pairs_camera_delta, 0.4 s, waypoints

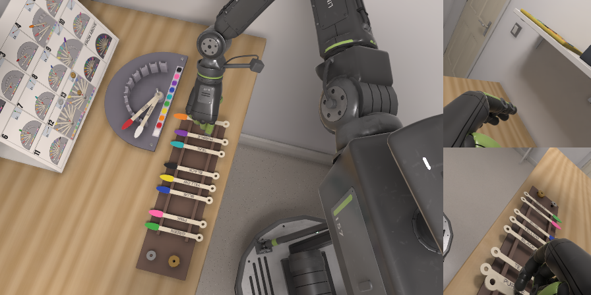R -24 -61 1082, 2 37 93, -26 90 -35, 0, tips 17 35 106, 19 56 108, 7 44 67, -10 40 60, -21 40 54. L -161 328 542, -80 -32 51, 51 -81 29, 96, tips 15 12 123, 21 -106 124, 4 -106 125, -13 -107 122, -28 -104 102. Base. Camera 1035, -1 -37 -93

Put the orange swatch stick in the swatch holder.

R: position x=-81 y=-42 z=-18 rotation rx=-0.3 ry=-7.3 rz=-17.8 thumb thumb_x=+1 thumb_y=+8 thumb_z=-4 index index_x=+1 index_y=-7 index_z=-4 middle middle_x=+0 middle_y=+0 middle_z=-3 ring ring_x=+0 ring_y=+1 ring_z=-2 little little_x=+0 little_y=+1 little_z=-2 | L: position x=+0 y=+1 z=+0 | base forward=+0 left=+0 turn_left=+0.0
